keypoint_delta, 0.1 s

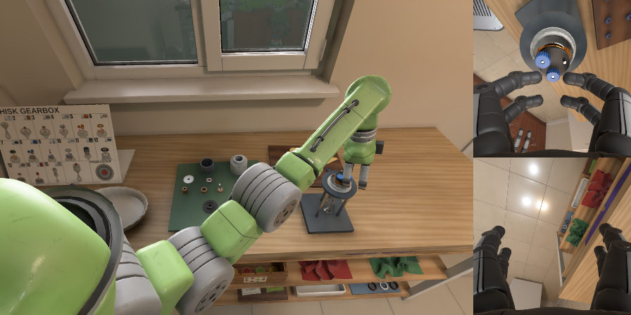R 580 525 108, 0 100 0, -38 0 93, 126, tips 18 -74 147, 18 74 147, -18 74 147, -18 -74 147. L 332 498 398, 23 97 -12, 46 0 89, 25, tips 18 20 131, 18 -20 130, -18 -20 131, -18 20 131. Base. Head 28 46. Camera 710, 0 72 70, 100 0 0

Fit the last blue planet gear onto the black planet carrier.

R500500500 L475488503498500515506500502t500500500i500499500m500500500r500501500 B500500500
